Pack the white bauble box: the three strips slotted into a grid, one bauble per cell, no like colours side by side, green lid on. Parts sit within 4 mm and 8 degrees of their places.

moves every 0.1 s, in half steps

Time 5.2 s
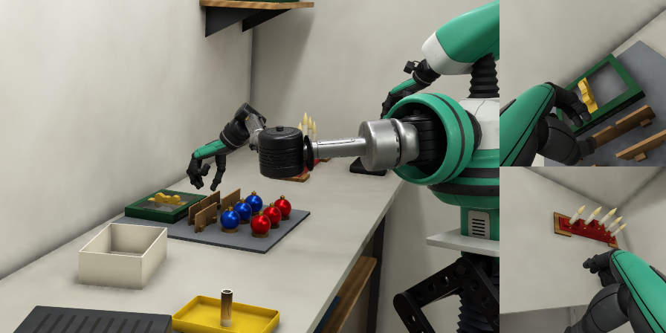C513 R614590801499600500437500578096t515488623i521606624m504606625r487607622l472604602e713531764 L477625736494600502593507465022t515471624i524435625m506435625r490460566l478461559e519581641

hold
L500498500i500500501
hold
L500502500t500496500i500501500m500503500
L500510500t500494500i500506500m500505500
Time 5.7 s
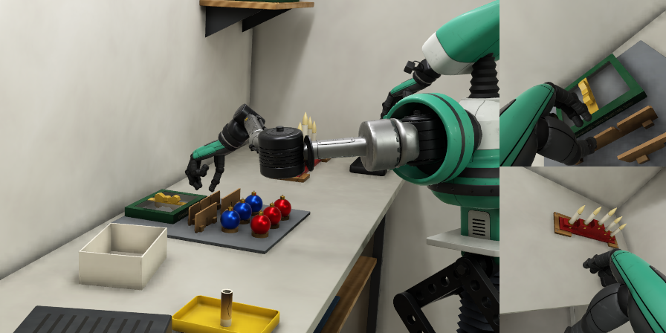C513 R614590801499600500437500578096t515488623i521606624m504606625r487607622l472604602e713531764 L477625736493600502593507465021t515471625i524435626m506435625r490460566l478461559e519582641

L500522500m500505500
L502532502t500495500i500505500m500505500
L502536502t500495500i500506500m500505500
L500532500t500495500i500506500m500505500
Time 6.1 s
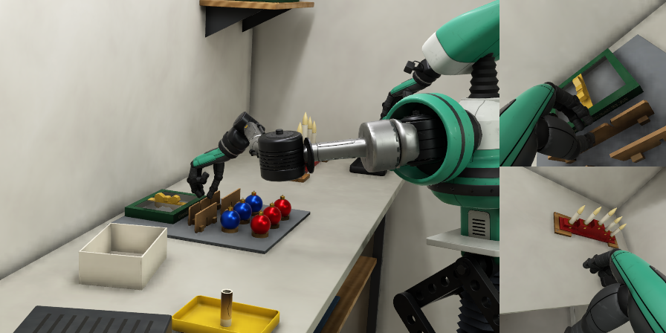C513 R614590801499600500437500578096t515488623i521606624m504606625r487607622l472604602e713531764 L477631736493600502593507465008t515464625i524441626m506442626r490460566l478461559e519584642

L500524498t500495500i500506500m500505500
L500514500t500495500i500506500m500505500
Lt500497499i500502499m500501499
Lt501491497i499504498m500503498r500499499l501499499
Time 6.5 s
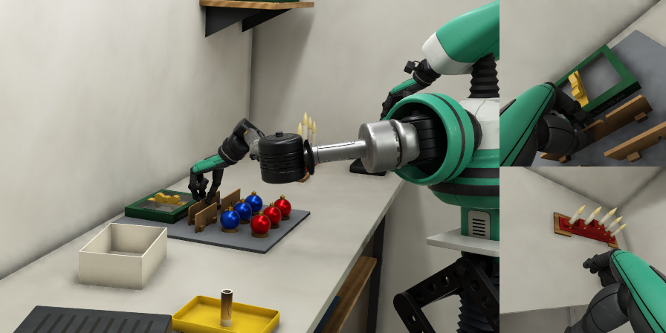C513 R614589801499600500437500578096t515488623i521606624m504606625r487607622l472604602e713531764 L477634736493600503593507465001t515462625i525446627m506446626r490460566l478461559e519585642

Lt501486494i498507496m500505496r500500497l501500497
Lt502484494m500506497l501500497
Lt502482494i498508496m500508497r500500497l501500497
Lt502484494m499508497r500500497l501500497
